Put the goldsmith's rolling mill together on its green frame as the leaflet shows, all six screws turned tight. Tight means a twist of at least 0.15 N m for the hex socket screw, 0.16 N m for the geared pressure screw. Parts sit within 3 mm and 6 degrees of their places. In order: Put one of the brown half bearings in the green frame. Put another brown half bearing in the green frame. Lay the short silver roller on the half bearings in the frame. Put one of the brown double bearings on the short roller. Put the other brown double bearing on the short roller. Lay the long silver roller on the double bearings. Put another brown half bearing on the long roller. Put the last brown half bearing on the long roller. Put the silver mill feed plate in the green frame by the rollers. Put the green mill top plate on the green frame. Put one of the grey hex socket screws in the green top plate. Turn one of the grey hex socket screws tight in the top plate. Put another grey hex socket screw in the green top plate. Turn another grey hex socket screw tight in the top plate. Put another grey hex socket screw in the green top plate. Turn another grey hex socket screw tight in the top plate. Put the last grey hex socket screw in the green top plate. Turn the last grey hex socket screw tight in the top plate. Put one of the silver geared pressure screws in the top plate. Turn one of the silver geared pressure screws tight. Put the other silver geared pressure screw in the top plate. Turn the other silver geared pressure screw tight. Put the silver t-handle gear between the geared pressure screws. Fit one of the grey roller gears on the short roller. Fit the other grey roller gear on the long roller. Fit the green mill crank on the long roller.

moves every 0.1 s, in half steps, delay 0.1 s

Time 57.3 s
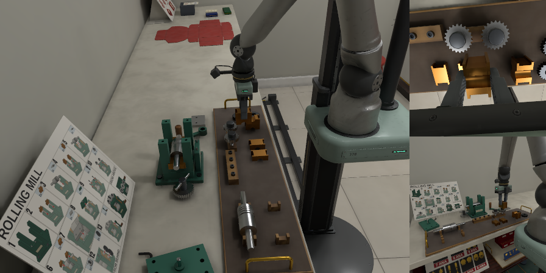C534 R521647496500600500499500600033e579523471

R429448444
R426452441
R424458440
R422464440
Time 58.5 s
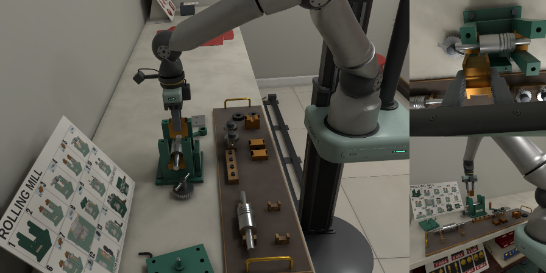C534 R473630458500600500499500600033e557540449

R487504493
hold
R501496501
R500496500
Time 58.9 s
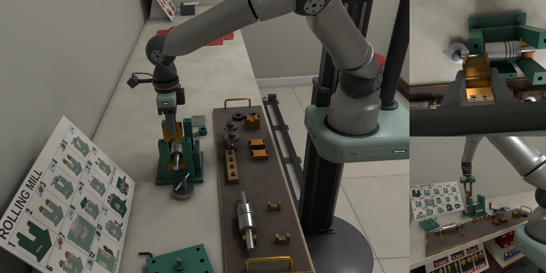C534 R469632455500600500499500600033e554543447

R500500500
R500508500
R501512501
R501510501
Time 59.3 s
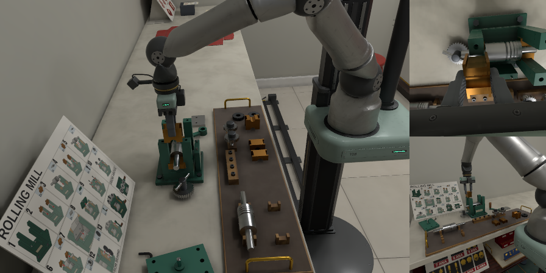C534 R469633455500600500499500600033e554543447

R500514500
R500522500
R500532500
R500538500
